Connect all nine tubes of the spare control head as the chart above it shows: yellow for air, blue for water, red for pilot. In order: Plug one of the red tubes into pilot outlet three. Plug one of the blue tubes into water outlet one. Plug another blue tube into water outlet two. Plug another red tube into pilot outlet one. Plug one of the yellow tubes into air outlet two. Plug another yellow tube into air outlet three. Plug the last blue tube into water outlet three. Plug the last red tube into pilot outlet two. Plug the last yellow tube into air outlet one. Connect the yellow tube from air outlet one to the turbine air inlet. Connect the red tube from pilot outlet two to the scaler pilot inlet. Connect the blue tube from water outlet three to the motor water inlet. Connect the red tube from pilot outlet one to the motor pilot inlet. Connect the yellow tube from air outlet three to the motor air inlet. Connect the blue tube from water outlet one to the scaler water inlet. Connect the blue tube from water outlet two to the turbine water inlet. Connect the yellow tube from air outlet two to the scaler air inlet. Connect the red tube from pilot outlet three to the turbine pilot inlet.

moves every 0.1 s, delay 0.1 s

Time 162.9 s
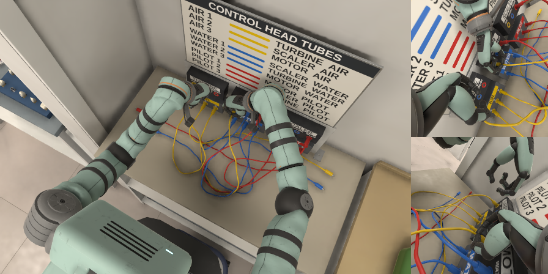C567 R520743372500600501416500555000t515532590i516544592m505537553e553704290 L493727375490599512425500434008t515475591i515446591m505463562e434735332

R503497502502500499500
hold
R501498501t503521485i505480482
hold
R502498503
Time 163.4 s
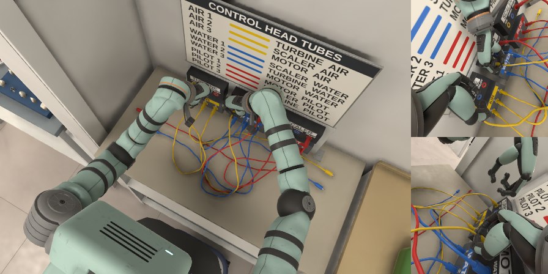C567 R520743372502600504416500555000t515532590i516544593m505537553e555705289 L493727375490599512425500434008t515475591i515446591m505463562e434735332

R504497504
R505497505
R505497507
R505498507
R504498505
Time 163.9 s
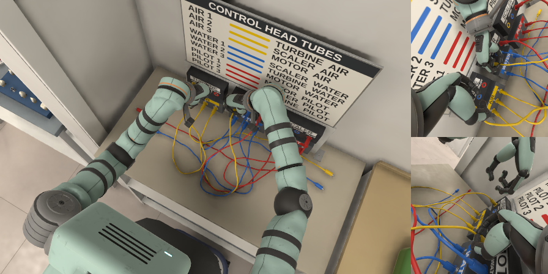C567 R520743374502600504416500555000t515532590i516544593m505537553e553704291 L493727375490599512425500434008t515475591i515446591m505463562e434735332

R505498505
hold
R503498503
R502498502
R501498500
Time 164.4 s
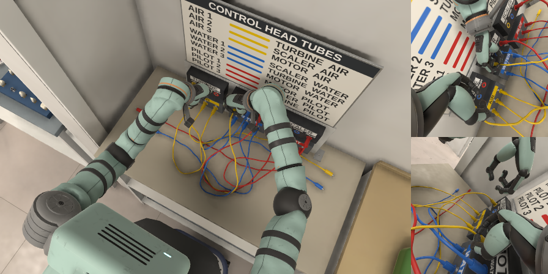C567 R520743374502600504416500555000t516532590i516544593m505537553e553703291 L493727375490599512425500434008t515475591i515446591m505463562e434735332

R501498499
hold
hold
R500498498
R500498497
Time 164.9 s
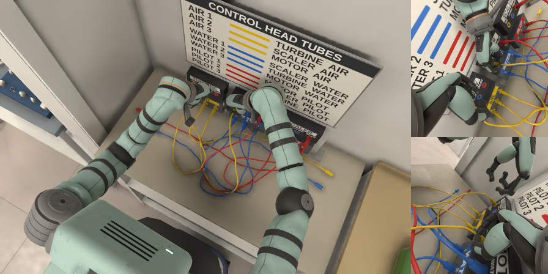C567 R520743374502600504416500555000t515532590i516544593m505537553e554704290 L493727375490599512425500434008t515475591i515446591m505463562e434735332

Rt502515490i503486488m500500502
Rt501503497i501499496m500500505
Rt500494501i499508499
Rt499492501i498510499m500500505
Rt499491501i498509500m500500505
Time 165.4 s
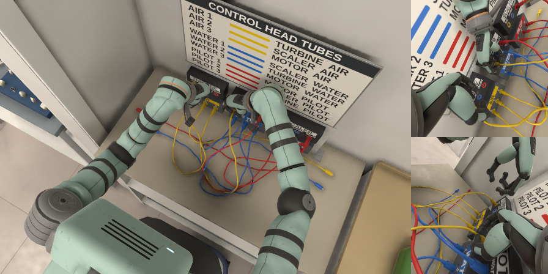C567 R521743373502600504416500555000t515530590i516548591m505537557e555704290 L493727375490599512425500434008t515475591i515446591m505463562e434735332

Rt499496500i499504500m500499503
Rm500500503
R499497498t500501500i500499500
R498490497m500500501 L497500499
R498482493 L494502498
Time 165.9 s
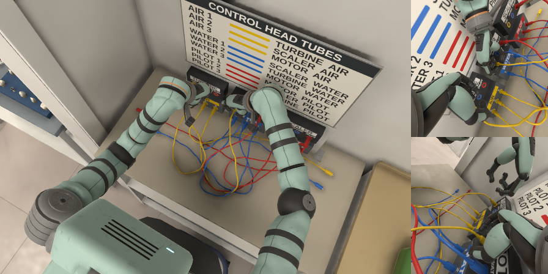C567 R520742373502600504416500555008t514525591i515554591m505537562e555704290 L493727375490599512425500434008t515475591i515446591m505463562e434735332

R496480481500502500500 L491505498500499500500
R495482468500504500500 L489507498
R499487457500507500500 L487508498500499500500
R504493451499509499500 L484509498
R516498455499513499500 L481511498500499501500
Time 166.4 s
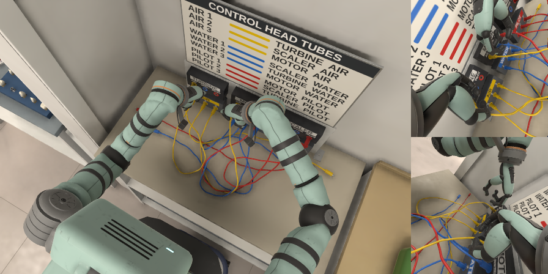C567 R519734358504600505421500562008t514525591i515554591m505537562e567704281 L487732375490599512426500433008t515475591i515446591m505463562e429739330

R529501464499516499500 L479513498500498501500
R536503472499517498500 L478513498500497500500
R540504476499518498500 L476513498500497500500
R541504478499518498500 L476513498500496501500
R540503479500518497500 L476512498501495501500
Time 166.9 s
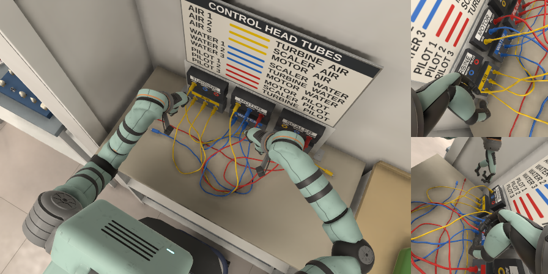C567 R538735341508600503445502583007t514525591i515554591m505537562e584704262 L475740374489599511429500430008t515475591i515446591m505463562e419745325

R540503478500518497500 L475511498501495501500
R540504478499517497500 L475511498500494501500
R539505480499517497500 L476512499500493501500
R536505481500518497500 L478513499501492502500
R534507484500518497500e505500478 L481515499501491502500
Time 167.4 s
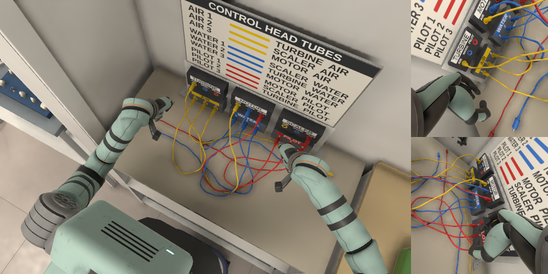C567 R560738329513599499476504597007t514525591i515554591m505537562e593700244 L461747374486598511438500422008t515475591i515446591m505463562e408749319

R531509487500518498500e502503483 L485516499501490501500
R529512489500518497500 L489517499501490502500
R527514491500517497500 L491517499501491502500
R523516494500517497500 L493517499501491501500
R521516496500518497500 L495516499501491501500
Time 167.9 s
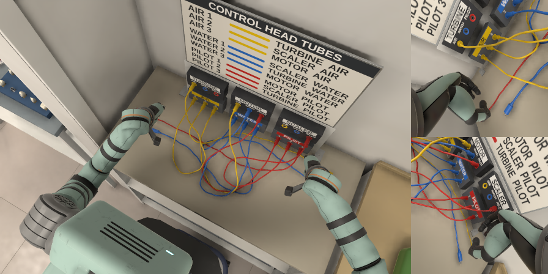C567 R577745323516598494511504599007t514525591i515554591m505537562e595701234 L454757373481598510453499412008t515475591i515446591m505463562e402752311

R520518497500518497500 L496515499501492501500
R519519499500518497500 L497513499501493501500
R517520500501518497500 L498511500501494501500
R515521501501517497500 L499509499500496501500
R513522502500517497500 L499507499500497500500
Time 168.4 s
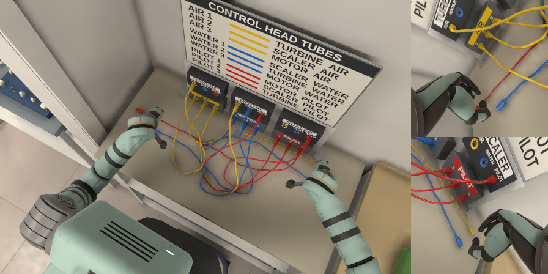C567 R589757322518598488545503589007t514525591i515554591m505537562e593707235 L453765373477597508466500406008t515475591i515446591m505463562e402754307

R512521503500516497500 L499505500500497500500
R509517504500513497500 L499503500500497500500
R506513503500510498500 L499501499
R503508502501507498500 L499501499501499500500
R501504501501504499500
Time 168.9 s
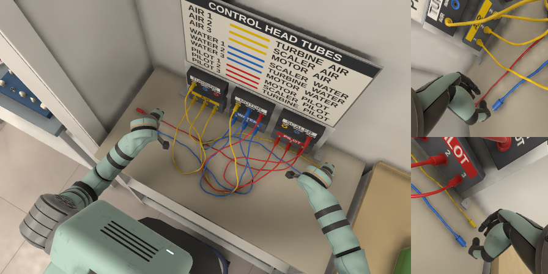C567 R594767324518597483566501575007t514525591i515554591m505537562e589714241 L453768373477597507470500405008t515475591i515446591m505463562e403755306

R501502500500502499500 L499500499
hold
R499499499500501500500 L500499499
L500499499500499500500
hold
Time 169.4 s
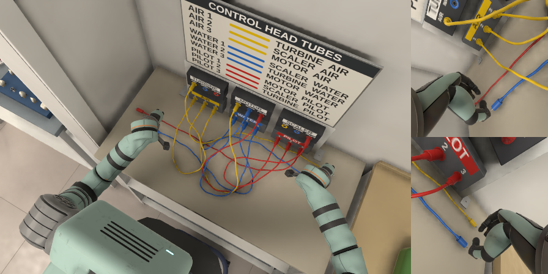C567 R595769324518597483569500573007t514525591i515554591m505537562e588716242 L453768373477597507471500404008t515475591i515446591m505463562e402755306

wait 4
L500499499
hold
hold
hold
R497505500 L502505498
R494513501 L504512496
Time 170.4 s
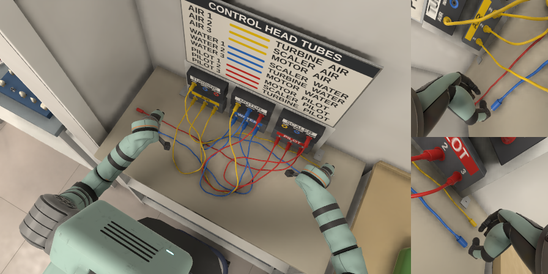C567 R595769324518597483569500573007t514525591i515554591m505537562e588716242 L453769373477597507471500404008t515475591i515446591m505463562e403755306

R494518501 L503518495500499501500
R494520501 L503520495
R496516501 L502516497
R498511500t500502500i500498500 L500511498t500499500i500503500
R499506499t500504500i500495500 L500506499t500496500i501505500
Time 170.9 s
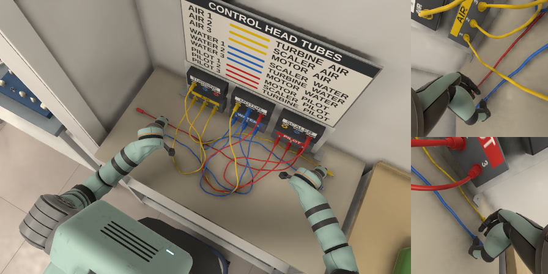C567 R592779325518597483569500573007t514525591i515554591m505537562e585721244 L455779371476597507472500404008t515475591i515446591m505463562e402756303

R499503499 L500503499
R499501499500501500500i500495500 Li501505500
Rt500502500i500495500 L499499500i500505500
Rt500502500i500495500 Lt500498500i500505500
Rt500503500i500495500 Lt500497500i500505500
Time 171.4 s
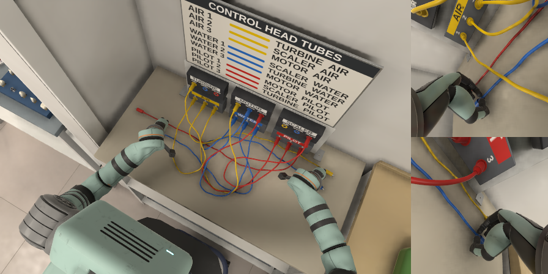C567 R592781325518597483569500572000t514529591i515547592m505537562e584722244 L455781371476597507472500404000t515471591i515453592m505463562e401756303

Rt500504500 Lt500496500i501504500
Rt501507496i501493496m500500499 Lt501496498i501505498
Rt503516490i504485489m500500497 Lt502487492i503513491m500500498
Rt504522484i505479482 Lt503480486i504519484m500500497
Ri505480483m500500497 Lt503478484i505521482
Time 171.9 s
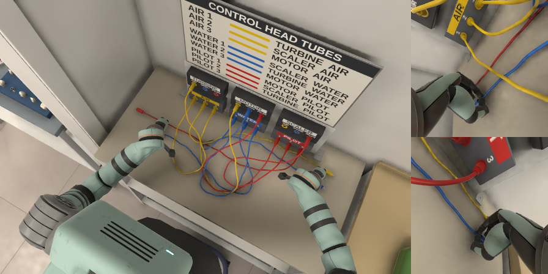C567 R592781325518597483569500572000t515532590i516545592m506537560e584722244 L455780371476597507472500404000t515469591i516455593m505463561e401756303

Rt503520486m500500497 Lm500500497
Lt503479485
R499497499m500500497 L499497499m500500497
R499489499 L499490499
R499480499500498500500 L500481499m500500497e504499505
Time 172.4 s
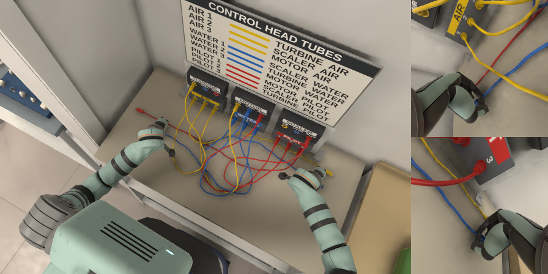C567 R592780325518597483569500572000t515532590i516544592m506537556e584722244 L455780371476597507472500404000t515468590i516456592m505463557e401756303

R496469499500494500500m500500498e510484496 L502471500500504500500
R493460498500490501500e513478494 L504463501499509499500
R491455497500486502500 L506458501498514499500m500500498
R489454498500483502500m500501498 L507457501498517500500
R488456498499482502500 L508458501499517499500
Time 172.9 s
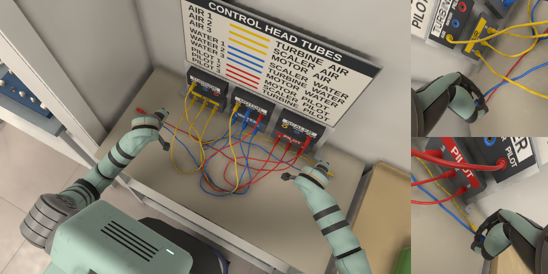C567 R589761325519597487555501583000t515532590i516544592m506537554e590713240 L458761372478597509456499410000t515468590i516456592m506463554e404755308

R487460499499482502500 L509460501499517499500
R485465501500481502500 L511464501498518500500
R485470502500481502500 L512470501498518499500e511487522
R484475503500482502500 L514475500498517499500
R482480504499482502500 L515479499498517499500
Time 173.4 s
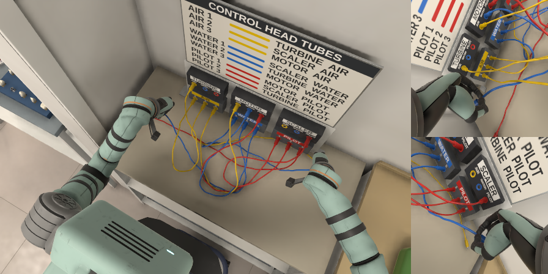C567 R582742325520598493522502597000t515532590i516544592m506538552e594702236 L464742373483598513428497430000t515468590i516456592m506463553e411749319

R482484506499481502500 L516483499498518499500
R481488507500481502500 L517487499498518499500
R481491507500482502500 L517491498498517499500
R482493507500482503500 L517494498498517499500
R483495507500481503500 L516496499499518498500e511494505
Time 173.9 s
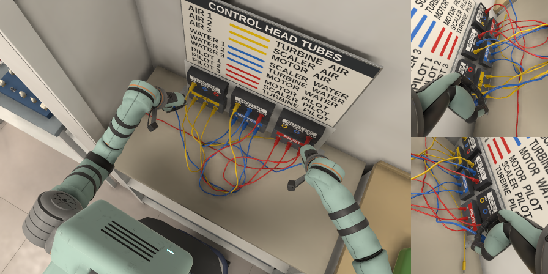C567 R572736329518598499487504599000t515532590i516544592m506538552e594699238 L474736373489598514409496459000t515468590i516456592m506463553e416743328

R484497507500481502500 L514498500499518498500e512495503
R486499507500482502500 L512500501498517499500e510495504
R488501506500482502500 L511502501498517499500e510495505
R490502506500482502500 L510504502499518499500e509496504
R492504506500482502500 L508505503499518499500e508495504
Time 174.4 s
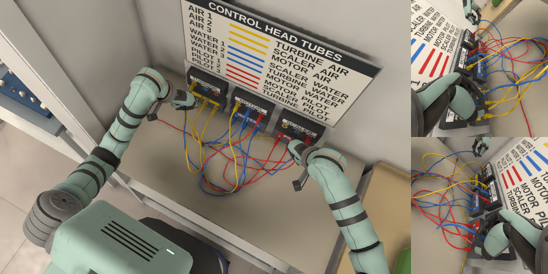C567 R564736334513599504452503588000t515532590i516544592m506538552e593702243 L482736373496599513400497492000t515468590i516456592m506463553e421740330

R494506506500482502500 L506507503498517499500e508495503
R496508505500482502500 L506508503498517499500
R496509505500482502500 L506507504499517499500
R497509506500483501500 L506507505499516499500
R499507508500486501500 L506506507499513499500
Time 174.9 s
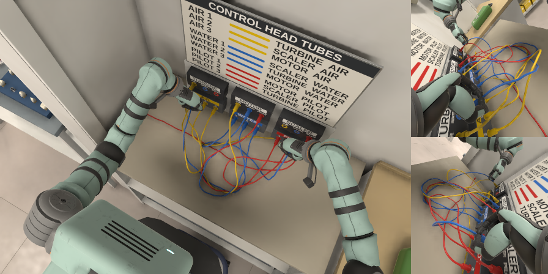C567 R561741337507599508425500566000t515532590i516544592m506538552e590706249 L487741376502599511403499526000t515468590i516456592m506463553e425736333

R501504509500490501500 L506504509499509499500
R502502509500494500500 L505501509500505500500
R503500508 L503499506
R503498505 L502498504
R501498502
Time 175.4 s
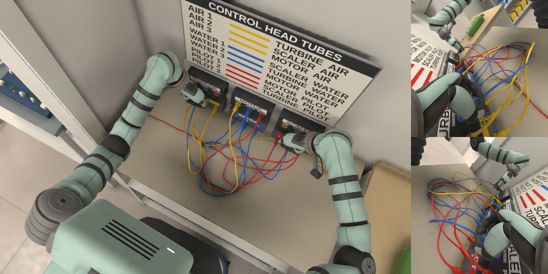C567 R563743343505600508416500555000t515532590i516544592m506538552e586708256 L490743381503600509407500538000t515468590i516456592m506463553e430732336

L500498500
hold
hold
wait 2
R501499501497500502500 L500498501497501500500
R502499503493500505500 L501498503495502501500
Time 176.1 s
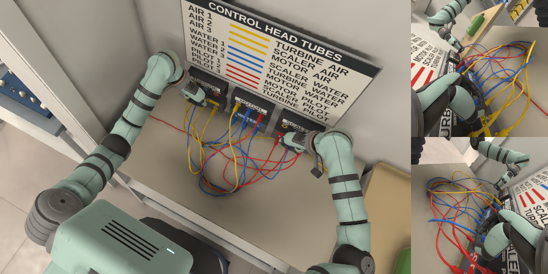C567 R563743343505600508417500555000t515532590i516544592m506538552e586708257 L491743381503599510407499537000t515468590i516456592m506463553e430731336

R502499505492500505500 L501498503494502502500
R501500505493500504500 L501498503495502502500
R502499504496501503500 L502498504497501501500
R502498504 L502497504
R502498504 L502497503
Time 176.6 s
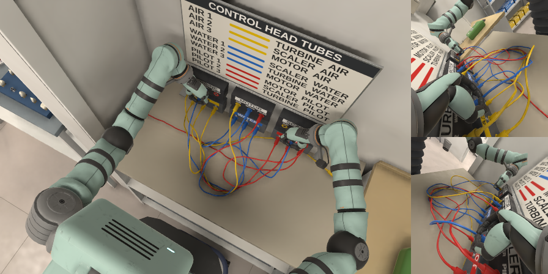C567 R564744346497600496417500556000t515532590i516544592m506538552e582705264 L492743384501600500409501541000t515468590i516456592m506463553e433726340

R501498503 L502498503
R501496503 L501498503
R501495503501500499500 L500497503501500500500
R501496503504500497500 L500497503503499499500
R501496503507500495500 L501497504504499499500e505501498
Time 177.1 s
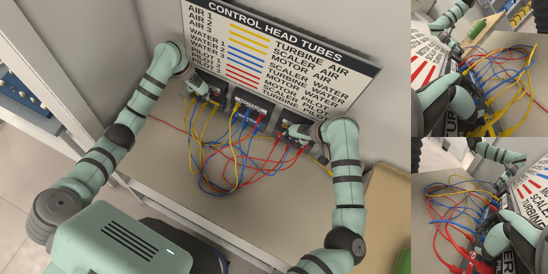C567 R565743348497600497417500556000t515532590i516544592m506538552e581705267 L493743386501600500409501541000t515468590i516456592m506463553e435723341

R502497503506500496500 L501498503502499499500
hold
hold
R500498502
hold
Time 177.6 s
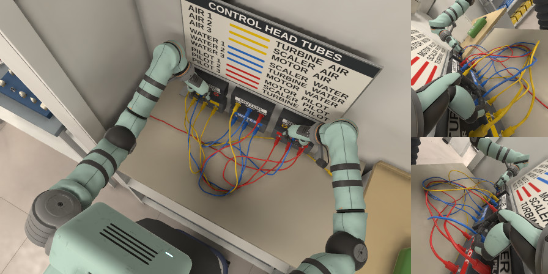C567 R566743348502600504417500555000t515532590i516544592m506538552e582706265 L493742386502600504408501539000t515468590i516456592m506463553e436724340

L500498502
R501498503 L501499504
R501499505 L502499506
R502499507 L503499508
R504499508 L503499509
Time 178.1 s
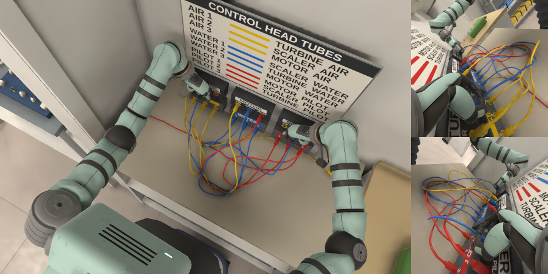C567 R566743349502600504417500555000t515532590i516544592m506538552e581706265 L493742387502600504408501539000t515468590i516456592m506463553e436723340

R505499508 L503500509
R504499509 L503500508
R503499507
R502499505
R501499503 L501499505
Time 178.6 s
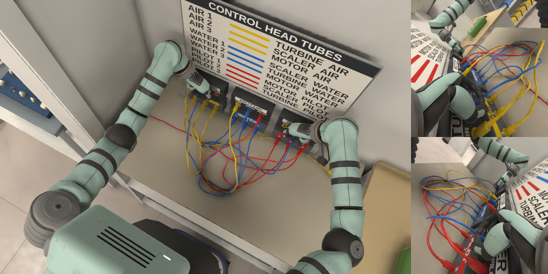C567 R567743350502600504417500555000t515532590i516545592m506538552e580705267 L494743388502600504408501539000t515468590i516456592m506463553e437722341

R500499502 L501499503
R499499500 L500499501
R499498499 L499499500
R499498499
hold
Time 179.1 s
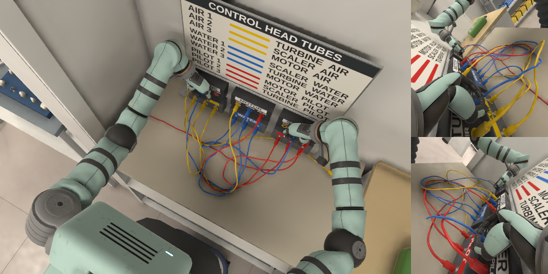C567 R566743350502600504417500556000t515532590i516545592m506538552e581705266 L494743388502600504408501539000t515468590i516456592m506463553e436723341

hold
R499498499 L499499499
R498499498t503520486 L498499498i505520483m500499499
Rt502514491i503486489m500500502 Lt502485490i503514489m500500502
Rt501503497i501498496m500500505 Lt500497497i500501496m500500505
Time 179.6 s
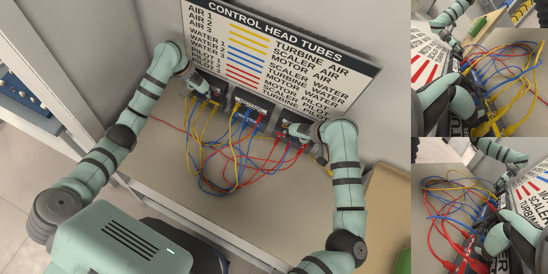C567 R566743350502600504417500556000t515532590i516545592m506538552e582705265 L494743387502600504408501539000t515468590i516456592m506462553e436723340

Rt500494501i499508499m500499508 Lt500506500i499491499m500502507
Rt500492501i499509499m500499507 Lt500508501i499490500m500500504
R499498499t500492501i498509500 Li499490501m500500502
Rt500496501i499504501m500500503 Li499496501m500500502
Rt500499500 Lt500501500m500500503
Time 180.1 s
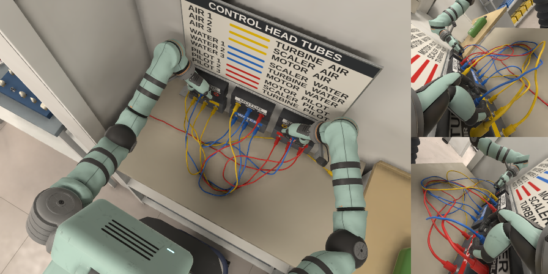C567 R566743349502600504417500556008t515525591i515554591m506536561e582705265 L493743387502600503408501539008t515475591i515445592m506463559e436724340

R499497499t500501500 L499497498i500501500
R498490497i500499500 L498490497
R497483493500501500500 L495483494
R496480482500504500500 L487480486500497500500
R496481470500507499500 L478481478501493500500
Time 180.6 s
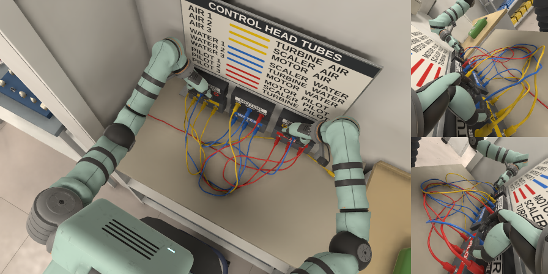C567 R566738347502600504418500557007t515525591i515554592m506537563e583704264 L492738386502600504408501539008t515476591i515446592m506463562e435723341

R499487462500512498500 L469487472501490501500
R504494461500515498500 L463493469501488501500e461522489
R511499470500516499500 L460498477501485501500e462520487
R519503482500517499500 L461502490501483501500e465515487
R525506492500518498500 L463505501501483501500e472511488
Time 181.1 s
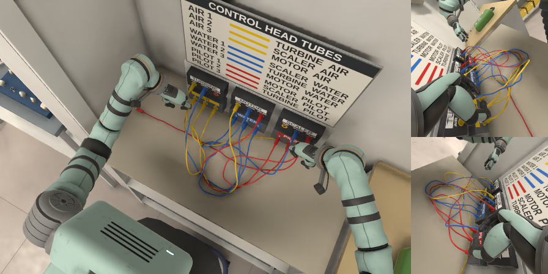C567 R569734330507600504435502576007t515525591i515554592m506537563e593701243 L474734373500600508401498516008t515476591i515446592m506463562e415734336

R527508498500518497500 L465506508501483501500e477509489
R525509499500517498500 L467506510501483501500e481508489
R523509500500517498500 L468506510502483502500e484508489
R520510500500517497500 L470507509502483502500e489509488
R517512501501517496500 L474509509502482501500
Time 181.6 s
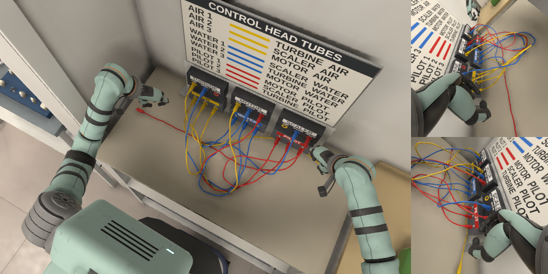C567 R583740329512599500465504593007t515525591i515554592m506537563e595700236 L455738377495599511402496482008t515476591i515446592m506463562e402740329

R516513502501518497500 L479511509503482501500
R515514503500518497500 L482513509503483502500
R513514504500517497500 L485515509502483502500
R512515504501517497500 L486515510503483501500e507512486
R512515504501517497500 L488516509503483501500e509512485
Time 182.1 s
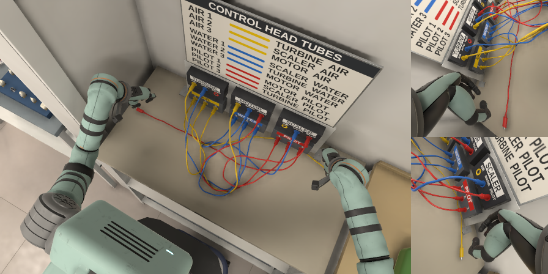C567 R592749331516599496498505600007t515525591i515554592m506537563e594703236 L444746383489599512413496450008t515476591i515446592m506463562e400746321

R511515504500518497500 L490517508503482502500e508510487
R510515504500518497500 L491518509503482502500e506509488
R510516504501517496500 L493518509503483501500e506508489
R510516505501517496500 L494518509503483501500
R509516505500517497500 L495519509503483501500
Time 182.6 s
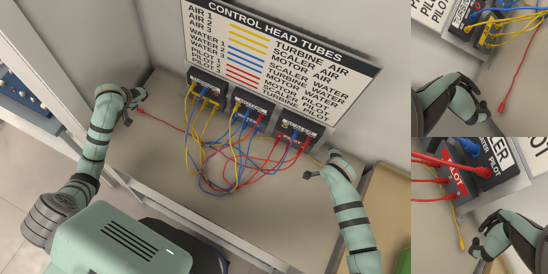C567 R599758334519598490532503595007t515525591i515554592m506537563e591709241 L439756388483598511435497424008t515476591i515446592m506463562e404752313

R508516505500517497500 L496519508503484501500
R508515504500516497500 L497518508503485501500
R506512503500513498500 L498515506502487501500
R504508503501509498500 L499511504502491501500
R503505502501506498500 L499506503502494501500
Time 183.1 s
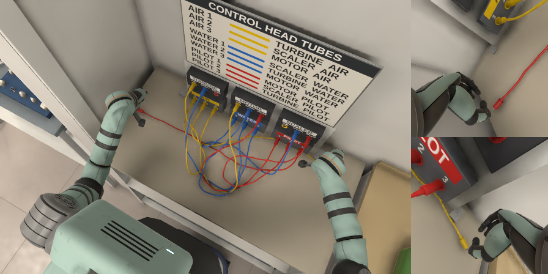C567 R604767336519597485558501582007t515525591i515554592m506537563e587715249 L437766393478597509459499409008t515476591i515446592m506463562e406754309

R502502500500504499500 L499503501501496500500
R500501499 L500501500500498500500
R499500499500501500500 L500500500500499500500
hold
hold
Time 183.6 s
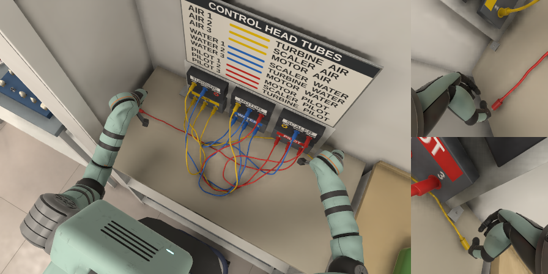C567 R605769337519597484562500578007t515525591i515554592m506537563e585716251 L437768394477597509464500407008t515476591i515446592m506463562e407755309

R499501500500503499500 L501504497
R499504500500505499500 L502509496
R499508499500508500500 L503514496
R498513499500510500500 L504518495500501500500
R498516499501509499500 L503516496
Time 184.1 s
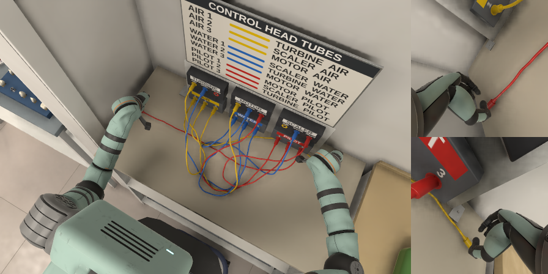C567 R605772337518597482570500572007t515525591i515554592m506537563e583718253 L438774393477597509464500407008t515476591i515446592m506463562e407756307

R498516499501507499500 L501513498
R499513499500504500500 L500509498
R499509499500502500500t500502500i500497500 L500506498t500498500i501503500
R499505499t500504500i501495500 L500503499t500496500i501505500
R499502499i501495500 L499501500
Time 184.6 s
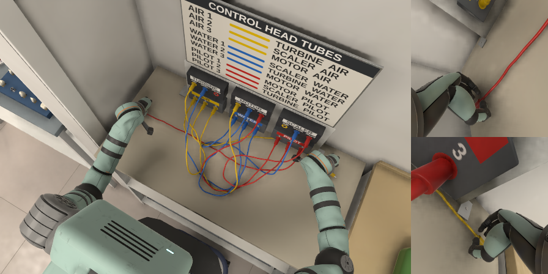C567 R604780337516597481576500565006t515526591i515552592m506537563e579722256 L439780392477597509463500407007t515475591i515447592m506463562e406756305

Ri501495500 Lt500497500i500505500
R500499499i500495500 L500499499i500505500
Rt500502500i500495500 Li500505500
Rt500503500i501495500 Lt500497500i501505500
Rt500501500i500499500 Lt500496500
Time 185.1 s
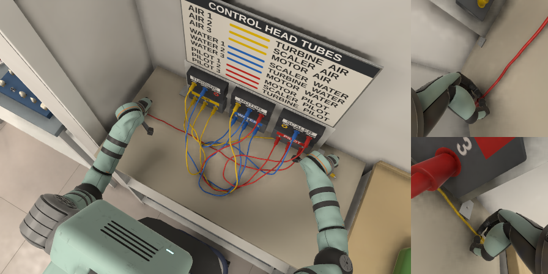C567 R604781337517597481576499565000t515529591i516545592m506537563e579722256 L439781392477597509463500407000t515471591i516454592m506463562e406756304

Rt501508496i502492495m500500499 Lt500496498i501504498
Rt502516490i503485488m500500497 Lt501487492i502512491m500500498
Rt503521485i503480483 Lt502480487i504519485m500500497
Rm500500497 Lt503479485i505520483
Rm500500497 Lt503480486m500500497
